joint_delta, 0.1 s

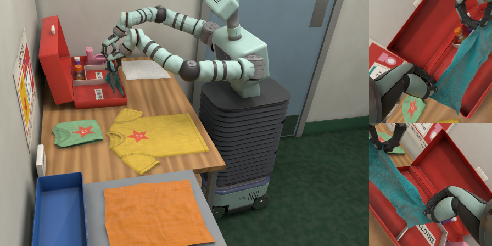R joints 107 66 -73 86 99 -80 66, 684 -213 949, -1 0 -100, 100 9 -1, 1, tips 12 35 102, 17 47 104, 4 49 104. L joints 106 25 -53 59 84 -94 67, 701 -30 949, 0 0 -100, -97 26 0, 0, tips 13 -36 103, 18 -47 105, 3 -45 104. Torso joints 120. Base. Camera 985 1469 1671, -34 -77 -55, -93 36 7

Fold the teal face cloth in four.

R500500500500500500500499t502506498i500495498m500498499 Lt501492497i499508497m500502499 B500500500
